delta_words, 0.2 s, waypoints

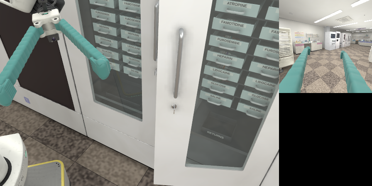R -191 312 424, 30 7 -95, -95 10 -29, 190. Camera 1531, -1 63 78, 100 2 0

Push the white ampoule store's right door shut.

R close 40
